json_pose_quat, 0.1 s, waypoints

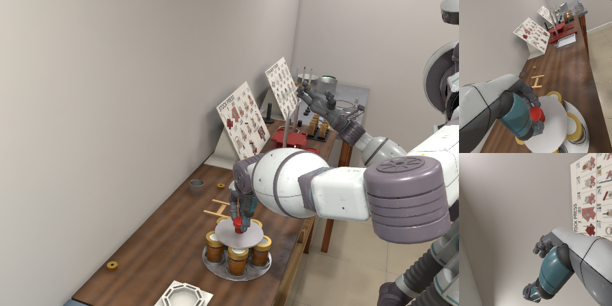R 496 -283 388, 24 66 71, 94 -35 1, 80, tips 21 7 153, 33 108 155, 9 108 155. L 581 282 137, 1 1 -100, -56 83 0, 32, tips 22 -32 153, 34 -84 154, 9 -86 154. Base. Camera 307 1305 862, 27 -86 -43, -94 -33 7
{"right": {"position": [0.496, -0.283, 0.388], "rotation": [0.525, -0.311, -0.221, -0.761], "gripper": 0.080, "thumb": [0.021, 0.007, 0.153], "index": [0.033, 0.108, 0.155], "middle": [0.009, 0.108, 0.155]}, "left": {"position": [0.581, 0.282, 0.137], "rotation": [0.003, -0.295, 0.956, 0.002], "gripper": 0.032, "thumb": [0.022, -0.032, 0.153], "index": [0.034, -0.084, 0.154], "middle": [0.009, -0.086, 0.154]}, "base": [0.000, 0.000, 0.000]}

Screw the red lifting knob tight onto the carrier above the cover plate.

{"right": {"position": [0.497, -0.283, 0.388], "rotation": [0.527, -0.313, -0.221, -0.758], "gripper": 0.081, "index": [0.034, 0.108, 0.154], "middle": [0.009, 0.109, 0.155]}, "left": {"position": [0.582, 0.282, 0.136], "rotation": [0.000, -0.172, 0.985, 0.003], "gripper": 0.017, "thumb": [0.022, -0.045, 0.150], "index": [0.033, -0.078, 0.153], "middle": [0.009, -0.079, 0.152]}, "base": [0.000, 0.000, -0.001]}
